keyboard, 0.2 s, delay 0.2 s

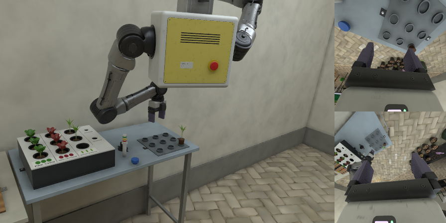R 182 2 1674, 0 100 0, 96 0 29, 94. L -23 516 1364, 0 100 -1, 62 1 79, 74. Base. Camera 706, 2 33 94, 100 -7 0

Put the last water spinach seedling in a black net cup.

L> d44 f3 w16
